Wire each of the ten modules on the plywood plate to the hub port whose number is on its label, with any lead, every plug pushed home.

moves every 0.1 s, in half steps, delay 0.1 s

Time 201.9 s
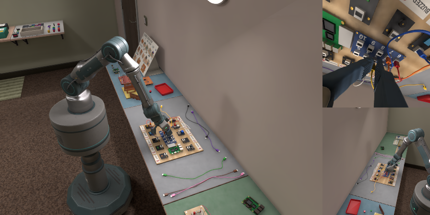C536 R503757536537589527446497584009e436616536

R498504499
R496502499
R497504501
R498504506
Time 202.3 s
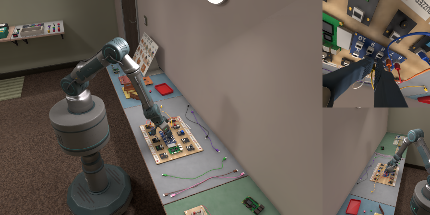C536 R503758536537589527446497584008e437617535

R501508504
R501512503
R501516503506500502500
R501522503509500505500
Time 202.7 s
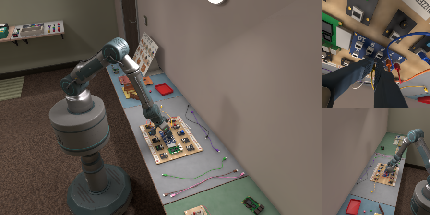C536 R503758536537589527445497584008e437618535

R502526501
R502528501
hold
hold
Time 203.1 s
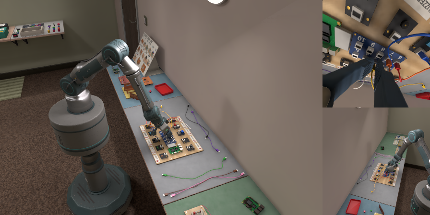C536 R503758536537588531445493583007e437619534

R499518502495498503500
R497510501491496501500
R496504501491496501500
R494500500
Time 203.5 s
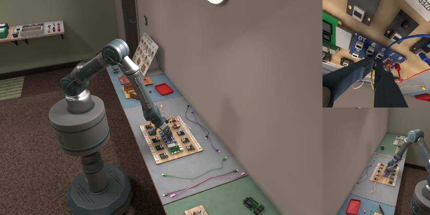C536 R503758536537588530443496582008e437619534

R494498500
R492498499
hold
R494500498
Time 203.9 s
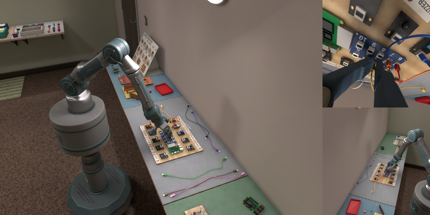C536 R503758536536589529443497582008e437618535

R497502501
R501506504500500500495
R503508505
R503514503
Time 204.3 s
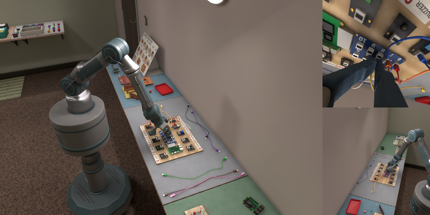C536 R502758536536589528443497582002e437618535

R503518503506500502500
R503522503509500503500
R503524503
R500498500498500499500
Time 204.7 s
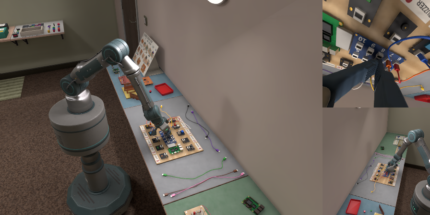C536 R502759536535588531443494582000e437619534

hold
hold
hold
hold
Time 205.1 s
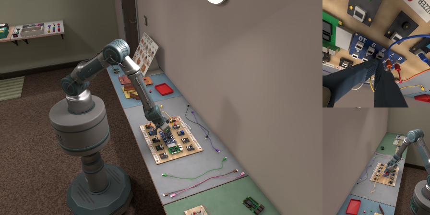C536 R503759536534589531443494582000e437619534

R496494499
R494490498
R492486497
R491476497500500500513
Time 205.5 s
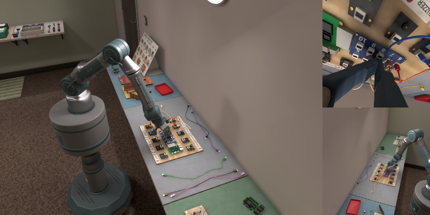C536 R503758536535589530443494582000e437618534

R492454497497502503500
R494430500492506510500
R497416503487510519500
R498422506483514524500
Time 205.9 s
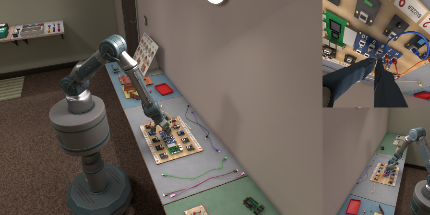C536 R501750535533590528444495583013e432612537

R503448505482516528500
R506480506482518530500
R511510506480518529500
R510526508481516525500
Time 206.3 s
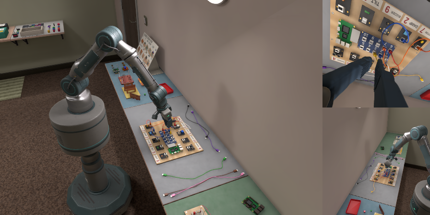C536 R502740536518597515454495589013e429606545

R508536507485512520500
R507538504488510517500
R501534503492508512500
R499524502496506507500
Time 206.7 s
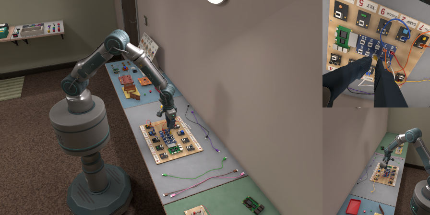C536 R505746538504600502463499593013e438613550

R496510501
hold
hold
hold
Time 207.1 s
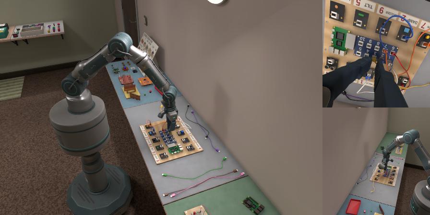C536 R505750538501600500466500594013e440616550

hold
R498490499
R498482499497498501500
R500478494
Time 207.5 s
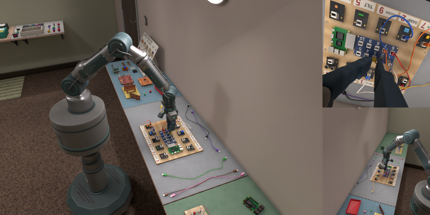C536 R505750538501600500466500594013e440616550

R503480491500504500500
R503488491501528498500
R499494496500556500500
R496498501500584500500
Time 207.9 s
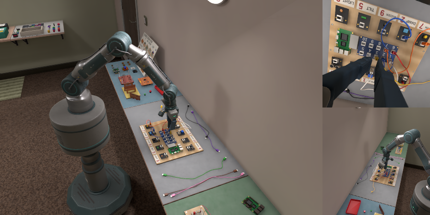C536 R506746536500600500471500596013e439615550

R497496501500604500500
R497496501500616500500
R498496499500618500500
R496498499501618498500
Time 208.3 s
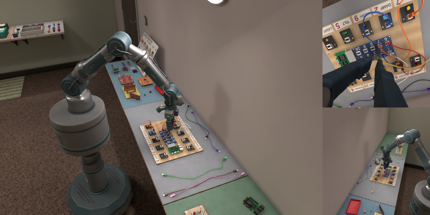C536 R506746536500600500537500593013e439615550

R496498499499618497500
R497496501498618499500
R499496502500618500500
R497498501500618500500
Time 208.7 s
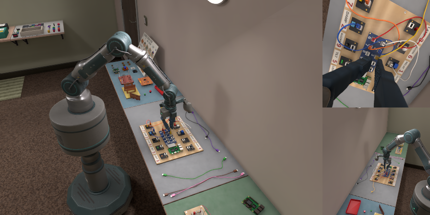C536 R505746536500600500593500537013e439615550

R496498499500618500500
R496496501498618499500
R498496499498614499500
R497498501500602500500
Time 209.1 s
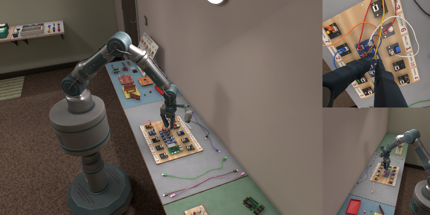C536 R505746536500600500590500457013e439615550

R498500499500586500500
R499504496500566500500
R501510492498548499500
R501516492500530500500
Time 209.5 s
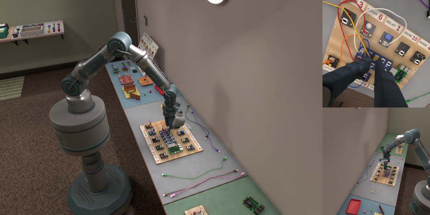C536 R506747536500600500549500413013e439615550

R497518495500516500500
R497510497501508498500
R498502499
hold
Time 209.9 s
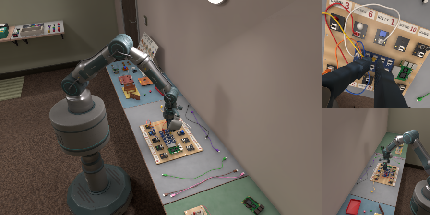C536 R506750535500600500535500406013e441618549

hold
R496496501499498502540
R494496500499498502540
R494496500500500500540
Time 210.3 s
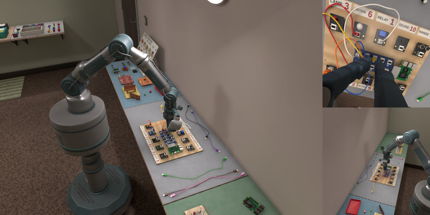C536 R506750535500600500535500406016e441618549

R496498501500500500540
R497502503500500500520
R496506507
R496508507
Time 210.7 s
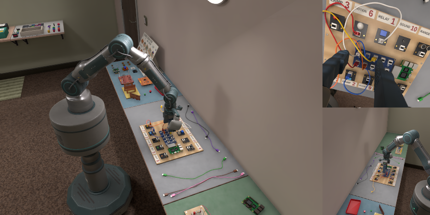C536 R505751535499600500535500406070e441618549

R494506506
R494506504
R494506504
R497506503
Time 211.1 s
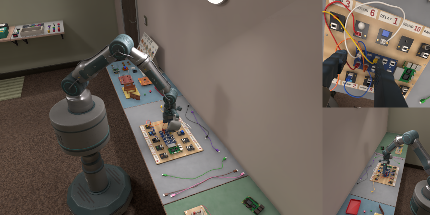C536 R505753536499600500535500406070e442618549

R497504501
R498504499
R498504499
R499504497
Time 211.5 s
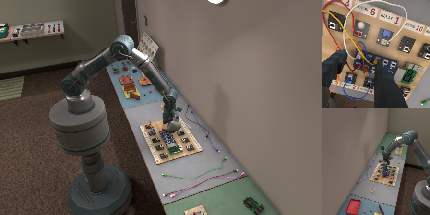C536 R505754537499600500535500406070e442619550

R499504496
R498508493
R497510495
R496516499
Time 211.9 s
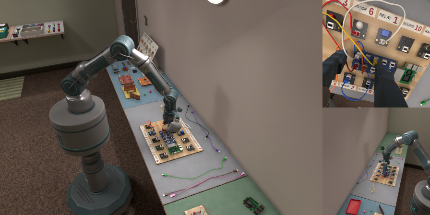C536 R505755536500600500535500406070e443620549

R495520503
R495526503500500500500
R494530504
R494530504
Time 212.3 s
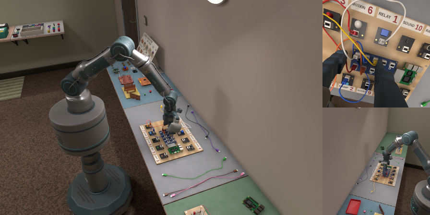C536 R505756535500600499535499406070e443621549

R494534504
hold
hold
R495520503
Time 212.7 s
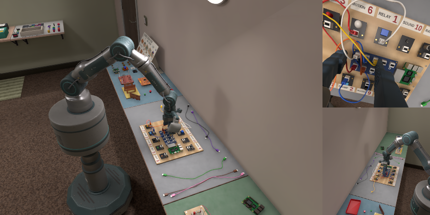C536 R505756535501600499535499406070e444621549

R497506501
R497496501
R498486499500500500470
R497478497
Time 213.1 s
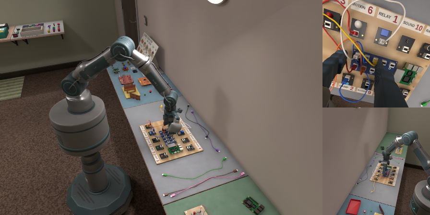C536 R506756535500600500535500406070e443621549

R498472493500500500460
R498470493
R501472492
R500480494
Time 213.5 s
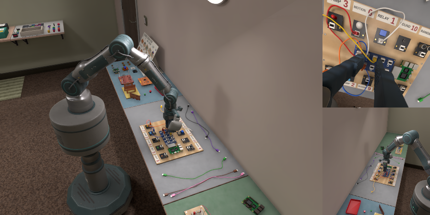C536 R506751534499600500535500406030e442618549

hold
hold
hold
hold
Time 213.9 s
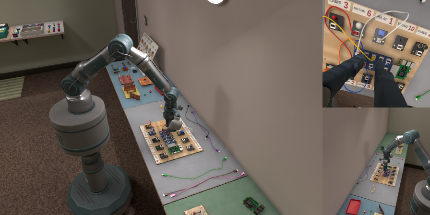C536 R506749534499600500535500406030e441617548

R497478503503498497492
R497460508506494494500
R497440516510488489500
R495434528513482485500
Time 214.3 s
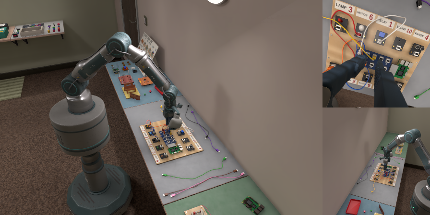C536 R506745535502600502538501407022e439615549

R494434544517478480500
R492444556520474479500
R488458566520472477500
R489468570522472478500
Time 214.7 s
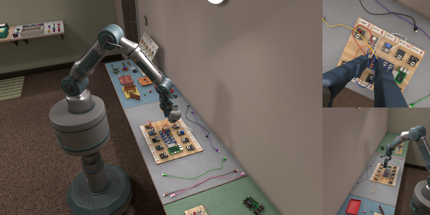C536 R505733544514598515552506415022e430605550

R487480576522474478500
R487486578523474476500
R485494582523474476500
R485498582522472478500
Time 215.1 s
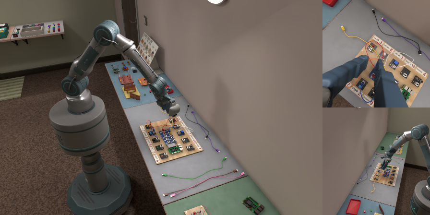C536 R503730559524591532568507427022e425601552

R485504583522472478500
R482508585523472476500
R480514584523472476500
R480518584524472479500
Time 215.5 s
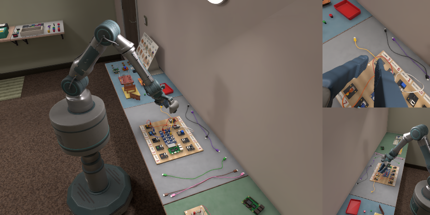C536 R500731575530581550582505442022e425601553

R482522585524472479500
R480526586523472476500
R480530586523472476500
R478536585522472478500
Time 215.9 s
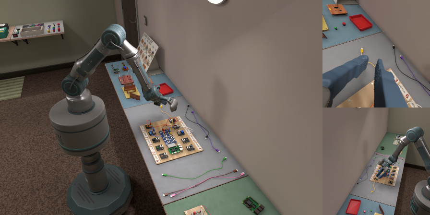C536 R497736592530568567591499460022e432607555

R481542582524472479500
R481546580522474478500
R482548572522476478500
R485548564519478481500
